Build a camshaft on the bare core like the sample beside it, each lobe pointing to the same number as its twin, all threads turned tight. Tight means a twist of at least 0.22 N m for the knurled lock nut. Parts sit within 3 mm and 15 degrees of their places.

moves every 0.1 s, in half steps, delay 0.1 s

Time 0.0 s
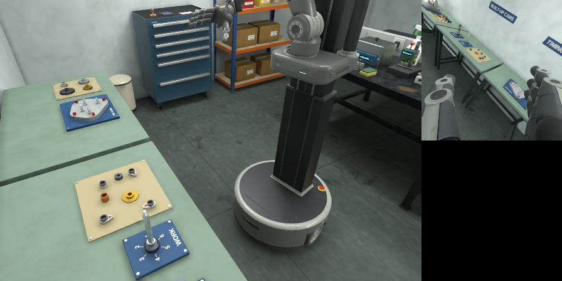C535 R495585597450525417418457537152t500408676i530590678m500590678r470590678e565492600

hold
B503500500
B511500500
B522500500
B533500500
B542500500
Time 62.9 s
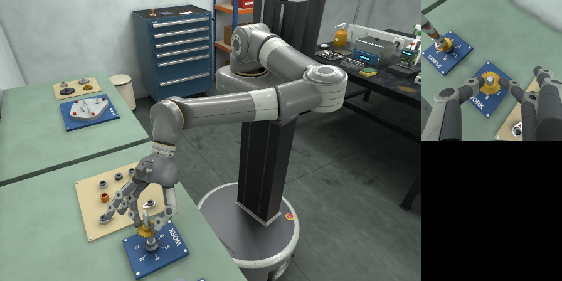C535 R455649366477580445408500539029t500472676i530596676m500524679r470598675e568579414

R500548502
R500534500
R500522500
R500514500
R500510500t500514495r500499500
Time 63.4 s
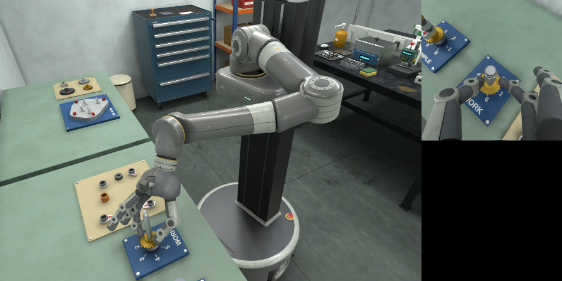C535 R455658366476580445408500539029t500472676i530596676m500525679r470598675e568585414

Rt500509497i500507496m500485494r500506496
Rt500500499i500517490m500498498r500516491
Rt500493500i500521488m500507500r500516490
Rt500492500i500520487m500509500r500516489
Rt500492500i500515489m500509500
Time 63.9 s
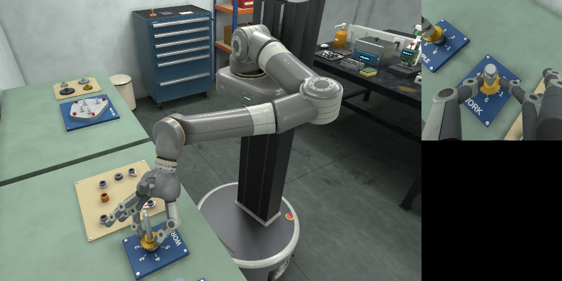C535 R455659366476580445408500539037t500468676i530616664m500529678r470613667e568586414

Rt500494500m500504500r500509493
Rt500496500
hold
Rt500501500r500505496
Rr500504496
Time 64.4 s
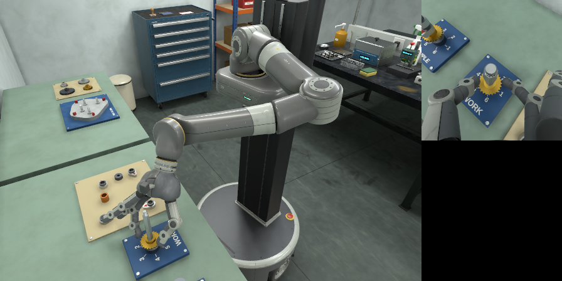C535 R455659366476580445408500539047t500463676i530623659m500533678r470622660e568586414

Rt500502500
hold
R500500504
R502494514500502500500
R505486526500504500500
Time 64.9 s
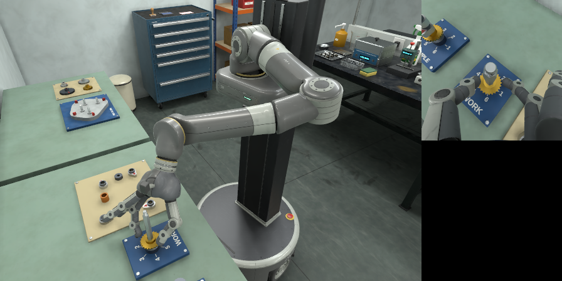C535 R455658368476580445408500540046t500464676i530623659m500533678r470625657e569585415

R501474538500510500500
R493464548500518500500t500504500m500496500e518482506
R481458548500526500500e516482506
R467458541502532500500t500501500m500499500e514484504
R455462535502534500500t500504500i500501499m500494499r500498502e500484498
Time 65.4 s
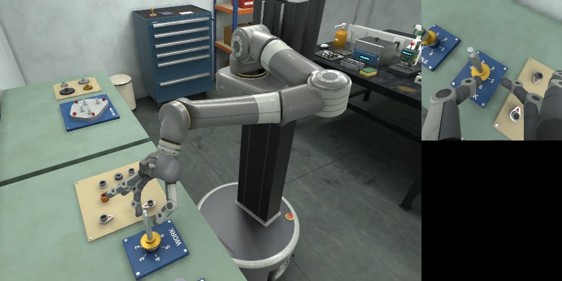C535 R451648380466580451418500557040t500467676i530623659m500530678r470625657e573580416

R449468529502536502500t500502500i500502498m500499500r500500501
R443472523502536502500t500505499i500501499m500492498r500498502
R440476518500536502500t500501500i500503497m500501500r500500499
R434486518500536502500
R434496514502534502500r500504496
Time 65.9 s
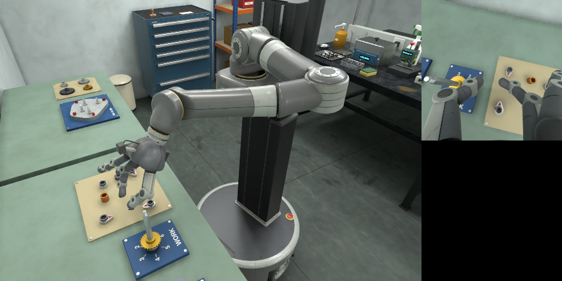C535 R435642387451580466442499581033t500470675i530622659m500527677r470620661e568578414

R436508510502534500500m500502501r500505496
R438520508502536500500
R444536505500536502500r500504496e464546493
R456548503500532502500r500501499e470552497
R470554501500524502500e478552501
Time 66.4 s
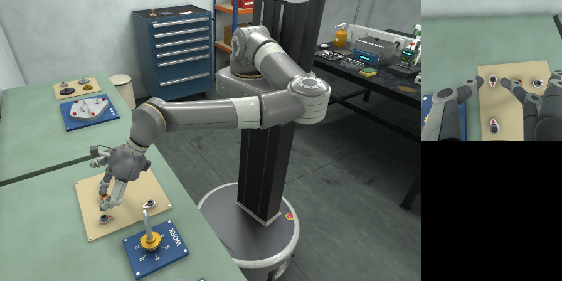C535 R419649389443580485471498596036t500470675i530622659m500529678r470624657e557586411

R482554502500514502500
R494540500500506500500
R498524500500502500500
R500512500
R500508502
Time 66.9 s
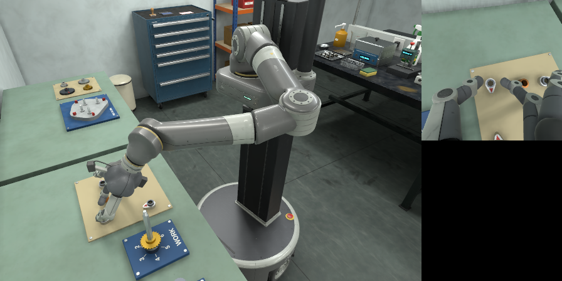C535 R416659389441580489478497597036t500470675i530622659m500529678r470625657e554593411

hold
hold
hold
R502514500
R502528502
R500530500
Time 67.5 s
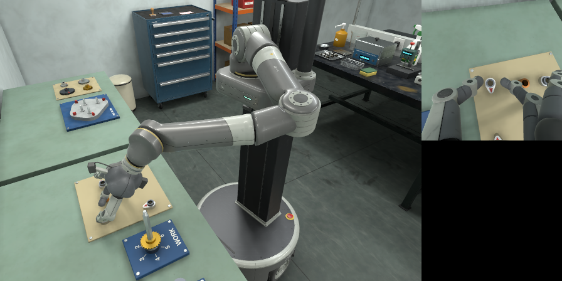C535 R416660389441580489478497597036t500470675i530622659m500529678r470625657e554594412

R500524500
R500518502
R500512500e498494498
hold
R500500500
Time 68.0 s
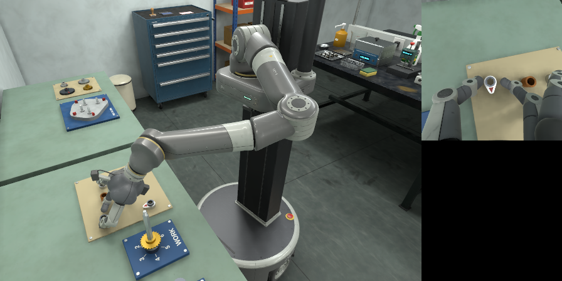C535 R417666389441580489478497597036t500470675i530622659m500529678r470625657e554596412

hold
hold
Rt500503500i500503497m500496500
R500500500t500511500m500488500
Rm500488500
Rt500511501i500503497m500488500
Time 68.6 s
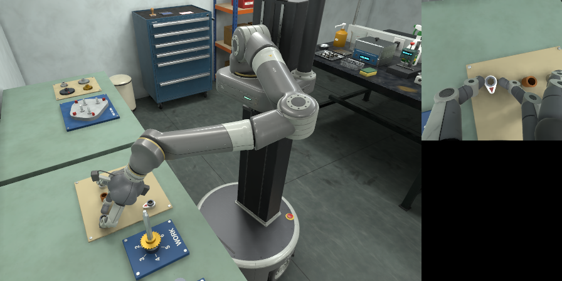C535 R417666389441580489478497597022t500476676i530622660m500521679r470625657e554596412

Rt500500499m500497498
Rt500502498i500501499m500492496r500496503
Ri500499501r500494505
R500500500t500507498i500498502m500490497r500493506
R500498500t500508498i500498502m500491498r500492506
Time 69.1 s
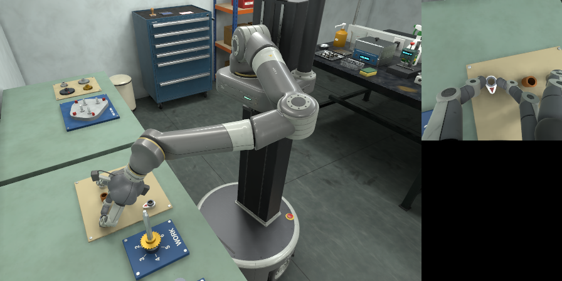C535 R417666390441580489478497597020t500476676i530619662m500519678r470620661e554596412

R500496500
R500492500i500498501r500495503
R500488500t500507498i500498501m500489496r500494504
R500482500t500506499i500497502m500490497r500492505
R502474498t500505499i500499501m500492498r500492505
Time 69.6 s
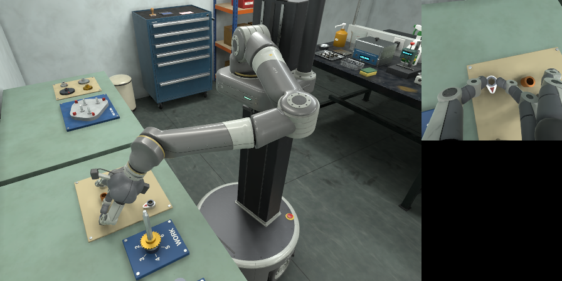C535 R417664389441580489478497597017t500478676i530611668m500519678r470609668e554594411

R506466496500498500500r500494504
R516452492500492500500t500506498m500490497r500495503
R526438487500484500500t500507498i500499500m500489496r500494503e524462501
R541428479500476500500t500508497i500498501m500487495
R549426473500470500500t500509497i500498501m500486495r500494503
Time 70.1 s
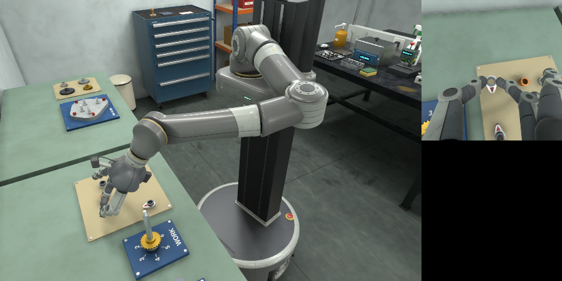C535 R423649386443580482466497594017t500478676i530609669m500519679r470600674e560584411

R557430467500466500500t500510496i500494504m500485494
R561434466500466500500i500493504m500484494r500496502
R565438464502466498500e538446515
R567442462502466498500e536450517
R569450458500468500500i500497502e539452521
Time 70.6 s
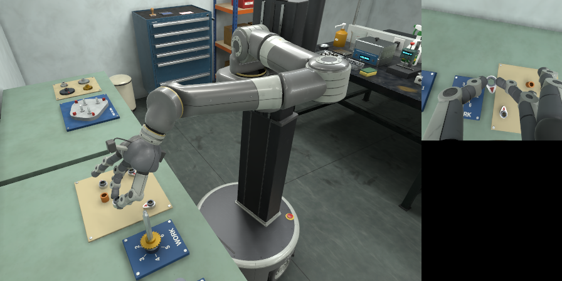C535 R440631376452580465438497578016t500479676i530602673m500518678r470595676e571568415

R569456458500470500500i500496502e535458521
R561472466500478498500
R547488473500486498500i500499500
R530500481i500499500
R516506490i500498501
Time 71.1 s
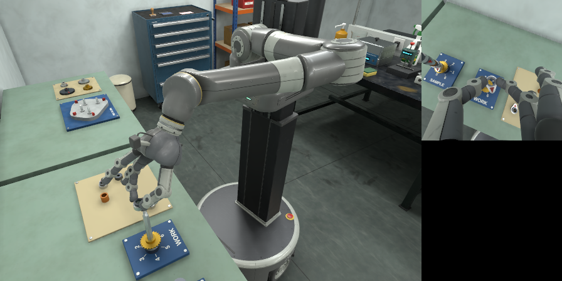C535 R455625367459580457425497566016t500479676i530599675m500518678r470595676e579562420

R508508496
R502506498i500497501
hold
hold
hold
R502502502498496500500
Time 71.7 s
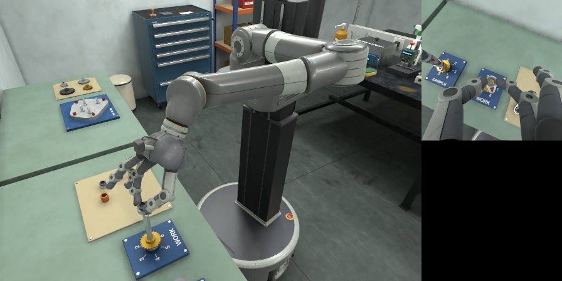C535 R456626366459580457425497566016t500479676i530595676m500518678r470595676e580563420

R502506502498492500500
R500510502
R500516502
R500522502
R500526500
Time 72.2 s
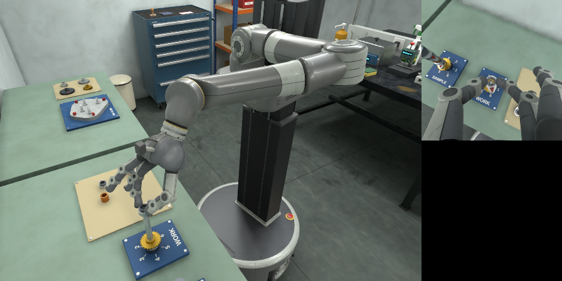C535 R456630366461580455423497563016t500479676i530595676m500518678r470595676e579564420

R500536500
R500546502e498540496
R500554500
R500560500t500508497m500487495r500499500
R500558500t500505498m500491497
